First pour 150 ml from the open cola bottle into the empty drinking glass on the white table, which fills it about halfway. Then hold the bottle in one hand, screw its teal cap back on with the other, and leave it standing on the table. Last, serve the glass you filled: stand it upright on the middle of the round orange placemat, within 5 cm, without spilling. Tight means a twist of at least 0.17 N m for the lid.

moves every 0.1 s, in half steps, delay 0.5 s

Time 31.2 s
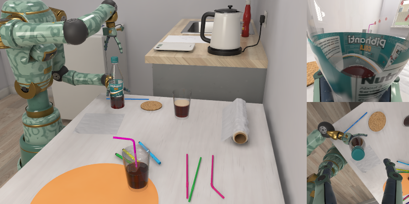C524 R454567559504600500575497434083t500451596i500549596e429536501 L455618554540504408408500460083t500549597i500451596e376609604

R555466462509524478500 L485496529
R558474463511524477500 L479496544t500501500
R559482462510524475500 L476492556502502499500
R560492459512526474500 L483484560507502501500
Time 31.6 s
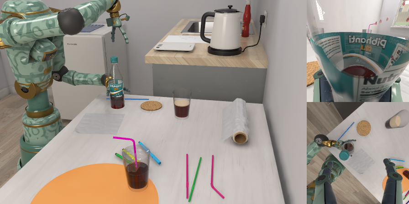C524 R464557553517598502564490424083t500451596i500549596e427529498 L455618554540504408408500460083t500549597i500451596e376609604

R562500458513526476500 L494472556513500505500
R562510458515524475500 L510458548520500510500
R560518459515522475500 L523444542526500512500
R557526461515522477500 L530438539530498512500
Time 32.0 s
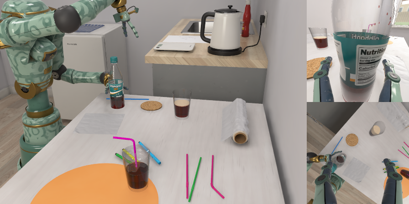C524 R477552545534594504548486413083t500451596i500549596e426528494 L452617563540504408408500460083t500549597i500451596e372607609

R556530464515520477500 L534436537533496513500
R550534466514518480500 L535438534535490512500
R543534470514516482500 L534444532535484507500
R531526476511512486500 L533450531535476503500e551474531
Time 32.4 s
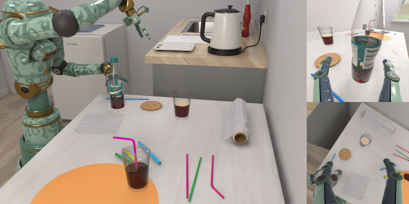C524 R492553536551586506529489405083t500451596i500549596e426532491 L453609574538519410408500461083t500550597i500451596e374604621

R521518483508508489500 L534454528534472501500e550478520
R511510490 L535456525534468501500
R503504496501502497500 L535458525536466500500
L535458525535466498500
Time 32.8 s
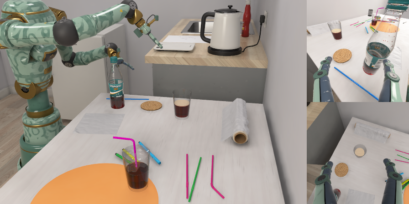C524 R503560529564577507514497401083t500451596i500549596e426539489 L461597582542544421411503455083t500550597i500451596e385597634

L533460526532470498500
L526468521526474498500
L519476515520480499500
L509484509513488498500
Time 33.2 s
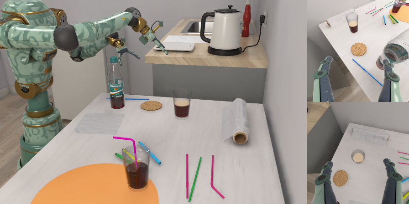C524 R507563527568573507510499401083t500451596i500549596e426542489 L469588589556562446423516439083t500550597i500451596e396592638

L502492504506496499500
hold
hold
R496498497 L499498498500500500500
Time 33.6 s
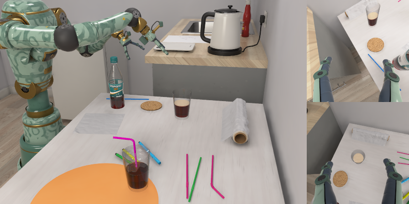C524 R507563527568573506510499401083t500451596i500549596e426542489 L476582594565570470436530429083t500550597i500451596e406586640

R496500497
R497506499e503522505 L497506499e505512496
R497520499e504550509 L497520499e504526494
R497536499501500502500e507572510 L497534499e505540493
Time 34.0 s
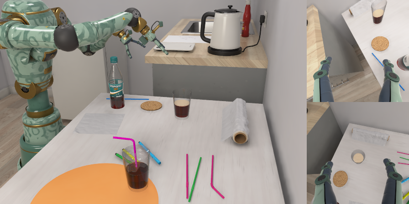C524 R507563527568573506510499401083t500451596i500549596e426542489 L476581595566570474437532429083t500550597i500451596e407586640

R497546499e507582510 L497546499e503550492
R496556497e505588511 L497556499e498556492
R496552497e505582511 L496552497500500500500e499552494
R497544499e505570511 L496544497e505548496
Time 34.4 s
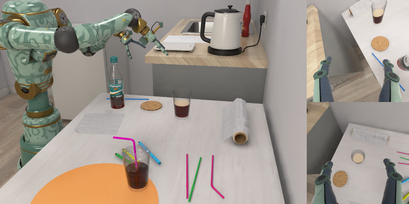C524 R507565527568573506510499401083t500451596i500549596e426546489 L476583594566571473437532429083t500550597i500451596e408588639

R497542499e505566511 L497542499e505548496
R497542499e504564509 L497542499e505546496
R497540499e505564511 L497542499e505546496
R497540499e505564511 L497540499e505546497
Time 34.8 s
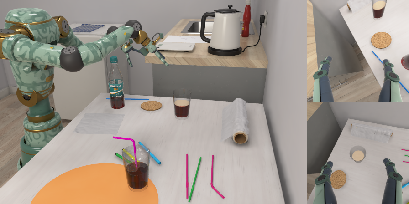C524 R507577527567574507510500401083t500451596i500549596e427564491 L476595594566571474437532429083t500550597i500451596e407599638

R496540497e506564513 L497540499e507546496
R496540497e505566515 L497538499e506546495
R496534500e507564519 L497534499e509544496
R496520500e508554521 L497522499e514538497
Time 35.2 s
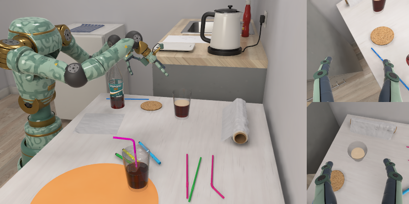C524 R507586527567574507510500401083t500451596i500549596e428578493 L476604594566571474437532429083t500550597i500451596e407610638

Re506534522 Le512520497
hold
hold
hold
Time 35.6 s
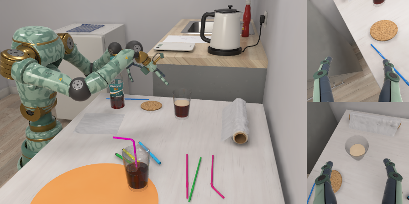C524 R507595527567574507510500401083t500451596i500549596e429592496 L476613594566571473437532429083t500550597i500451596e408619637

L497500499
hold
R499502498
R504506500501500497500
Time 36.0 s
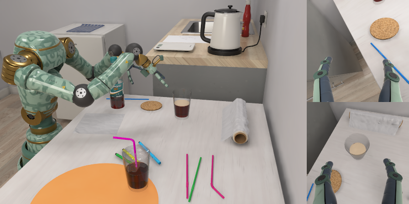C524 R507595527568573507510500401083t500451596i500549596e430596498 L476613594566571473437532429083t500550597i500451596e409622637

R516518501
R529532504
R538542504500498500500
R540544505
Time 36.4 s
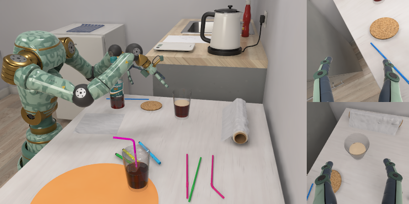C524 R507596527567574507510500401083t500451596i500549596e430596498 L476614594566571473437532429083t500550597i500451596e409622637

R540542505
R535540503
R528534502
R522526500
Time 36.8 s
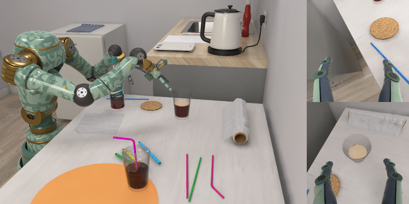C524 R513602528568573507511500401083t500451596i500549596e431596501 L476614595566571474437532429083t500550597i500451596e409622637

R513514500
R504506498
R497500499
hold
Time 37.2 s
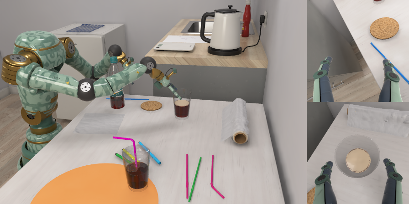C524 R521611529568573507511500401083t500451596i500549596e432593508 L476614595566571474437532429083t500550597i500451596e409622637

hold
Rt500504500i500494500
Rt500505500
Rt500505500i500495500
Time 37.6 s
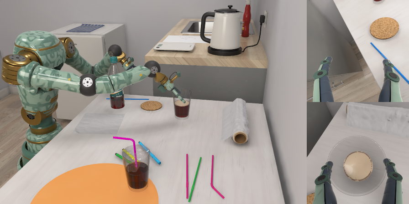C524 R524613529568573507511500401083t500450596i500549596e433591511 L476614595566571474437532429083t500550597i500451596e409622637

Rt500504500i500495500
Rt500504500i500495500
Rt500503500i500495500
Rt500501500i500499500
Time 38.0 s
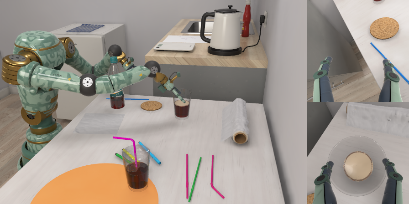C524 R524613529568573507511500401079t500454597i500544597e433591511 L476614594566571474437532429083t500550597i500451596e409622637

Rt500508502i500485501
Rt500519502i500471499
Rt500526500i500462494
hold
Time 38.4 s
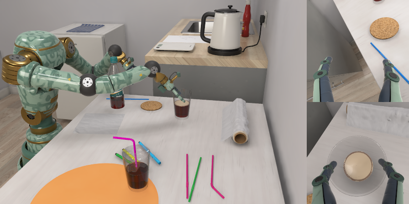C524 R524613529568573507511500401071t500458596i500540597e433591511 L476614594566571474437532429083t500550597i500451596e409622637

Rt500526498i500461492
hold
Rt500525498
hold
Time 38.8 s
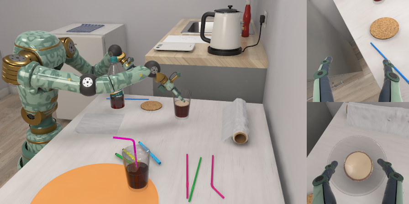C524 R523613529568573507511500401067t500460597i500538597e433591511 L476614595566571474437532429083t500550597i500451596e409622637

hold
R496494497
R495486498
R493478499
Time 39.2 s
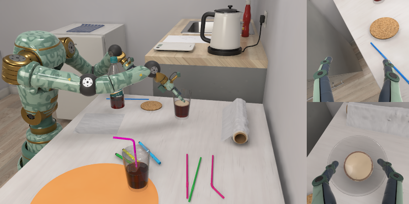C524 R524613529568573507511500401067t500461597i500538597e433591511 L476614595566571474437532429083t500550597i500451596e409622637

R487468495
R477460489502502499500
R460462482502506499500
R442470473500508500500
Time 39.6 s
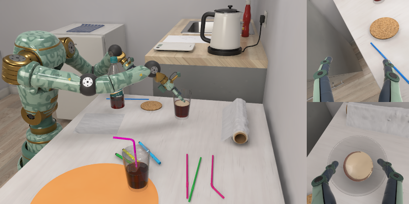C524 R524613529568573507511500401067t500461597i500538597e433590510 L476614594566571474437532429083t500550597i500451596e409622637

R425480465499508503500
R416486461501510502500e468546440
R412488456501512502500
R412490452501512502500
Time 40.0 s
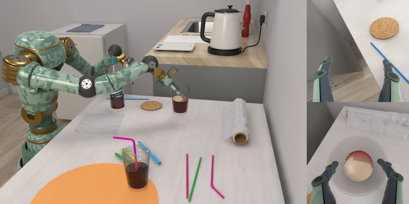C524 R519606527568573507509500400067t500461597i500538597e432593505 L476614595566571474437532429083t500550597i500451596e409622637

R415492448501512502500
R415494446501514502500
R418492442499514503500
R423492438499514503500e457516448
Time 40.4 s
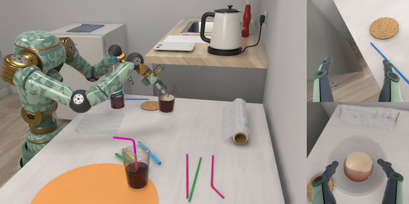C524 R503603519568574501502500400067t500461597i500538597e426603493 L476614594566571474437532429083t500550597i500451596e409622637

R425494434501514502500
R428494431500514500500
R433494426500514500500
R438494423500514500500e441496442
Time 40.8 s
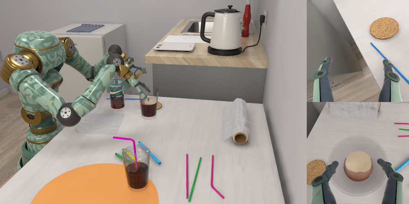C524 R486602508567574495492500400067t500461597i500538597e417610482 L476614594566571474437532429083t500550597i500451596e409622637

R443496421500514500500e433480432
R448496416500514500500e425468430
R453496414501516502500e427470442
R457496412500516500500e431476458
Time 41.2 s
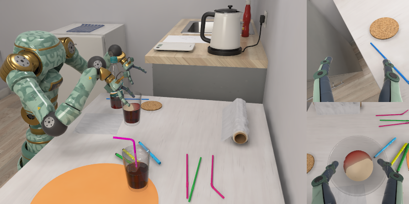C524 R471601493565575488482500402067t500461597i500538597e406613472 L476614594566571474437532429083t500550597i500451596e409622637

R463496411498514501500e435482467
R469496409498514501500
R474498406499514498500
R478498406499514498500
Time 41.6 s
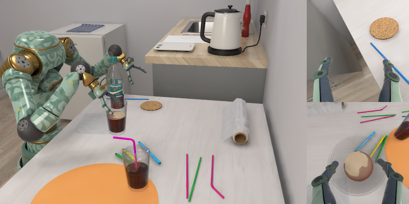C524 R460601475563575481471501404067t500461597i500538597e390608458 L476614594566571474437532429083t500550597i500451596e409622637

R485498405499514498500
R489498405499514498500
R493498403499514498500e496496497
R495500404499514498500
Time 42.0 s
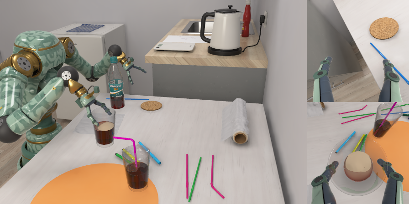C524 R454601455561575474461500408067t500461597i500539597e377604452 L476614594566571474437532429083t500550597i500451596e409622637

R501500406497512499500
R503500407497512499500
R505504415499512498500
R506510426499510498500
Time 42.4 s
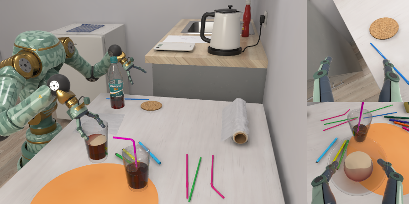C524 R452601434559574468452500412067t500461597i500538597e372602450 L476614594566571474437532429083t500550597i500451596e409622637

R504516445499506498500
R502524463499504498500
R500528482
R497528495
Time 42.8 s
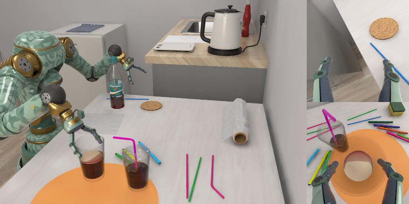C524 R453603414556574462444500417067t500461597i500539597e376600450 L476614594566571474437532429083t500550597i500451596e409622637

R498522501
R497520504
R497514504
R497508504
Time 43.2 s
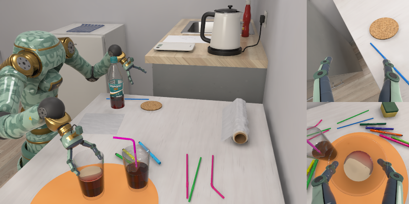C524 R454608405556573460442500419067t500461597i500538597e378601450 L476614594566571474437532429083t500550597i500451596e409622637

hold
R498502501
hold
hold
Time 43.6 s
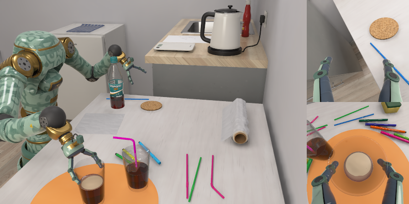C524 R454613405556573460442500419067t500461597i500538597e377603451 L476614594566571474437532429083t500550597i500451596e409622637

R498498501500500500500
hold
R498498501
hold
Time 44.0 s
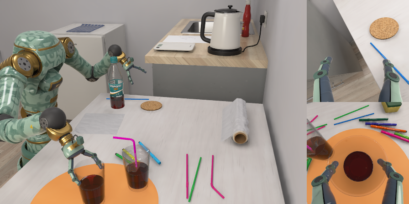C524 R454613405556573460442500419067t500461597i500538597e377603451 L476614594566571474437532429083t500550597i500451596e409622637

hold
hold
hold
hold
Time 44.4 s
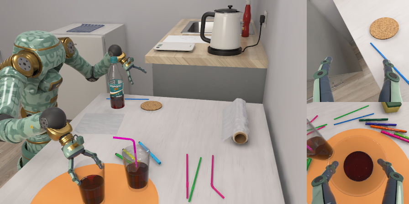C524 R454613405556573460442500419067t500461597i500538597e377603451 L476614594566571474437532429083t500550597i500451596e409622637

Rt500523499i500463493
Rt500511501i500481500
Rt500499500i500501500
Rt500498500i500502500
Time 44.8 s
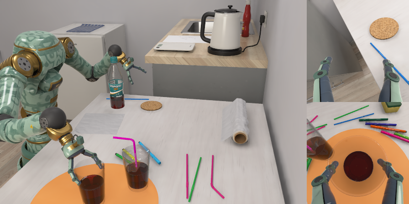C524 R454613405556573460442500419067t500461597i500538597e377603451 L476614594566571474437532429083t500550597i500451596e409622637

Rt500496500i500504500
Rt500491500i500509500
hold
Rt500496500
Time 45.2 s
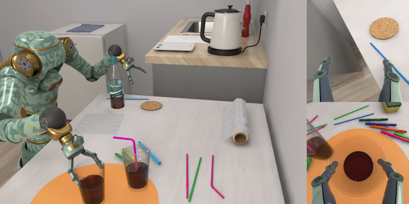C524 R454613405556573460442500419069t500459596i500539597e377603451 L476614594566571474437532429083t500550597i500451596e409622637

Ri500501500
Rt500501500
R496500502t500501500
R492494506t500501500
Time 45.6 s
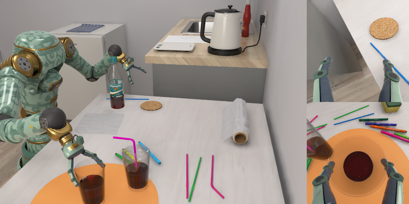C524 R454613405556573460442500419083t500450596i500549597e377603451 L476614594566571474437532429083t500550597i500451596e409622637

R484482512
R474468519
R466456526
R459448525
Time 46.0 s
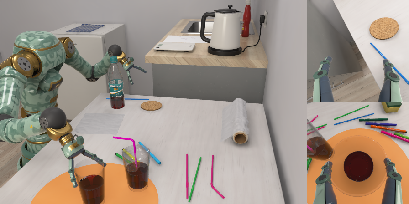C524 R454613405556573460442500419083t500450596i500550597e377603451 L476614594566571474437532429083t500550597i500451596e409622637

R452446519
R444446508
R438448497
R441456489
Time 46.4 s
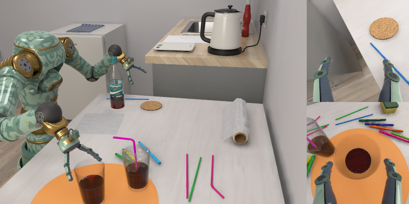C524 R449607408556573460442500419083t500451596i500550597e372602450 L476614594566571474437532429083t500550597i500451596e409622637

R452466488
R466478490
R482486495
R493494499
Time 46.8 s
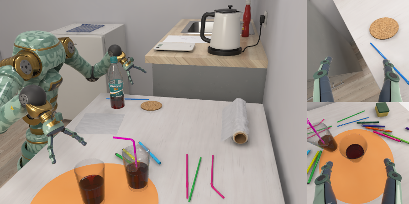C524 R438596410556573460442500419083t500451596i500550597e364598448 L476614594566571474437532429083t500550597i500451596e409622637

hold
hold
hold
hold
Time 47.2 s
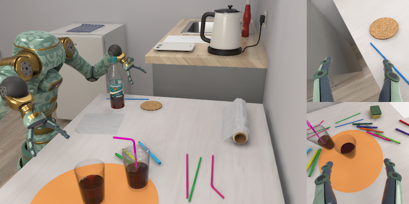C524 R430592407556573460442500419083t500451596i500550597e362598448 L476614594566571474437532429083t500550597i500451596e409622637

R497498504
R498498505
hold
R499498503
